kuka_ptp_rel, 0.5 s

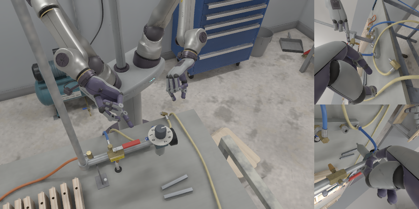R joints 18 -14 135 -71 -14 -68, 460 -420 1131, 87 -48 -15, 35 79 -50, 0, tips 36 86 104, 29 124 133, 6 28 83, -11 24 77. L joints -30 25 125 -72 -23 -4, 469 -102 1017, 52 -32 -79, 18 95 -27, 9, tips 17 -29 137, 24 -73 138, 6 -36 98, -11 -31 88. Camera 891 -684 1754, -46 49 -74, 72 69 2

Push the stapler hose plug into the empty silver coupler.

R: PTP_REL {A1 -14.90, A2 0.23, A3 -0.67, A4 2.27, A5 25.32, A6 16.34}
L: PTP_REL {A1 6.41, A2 1.67, A3 5.30, A4 -1.05, A5 -14.79, A6 -27.70}
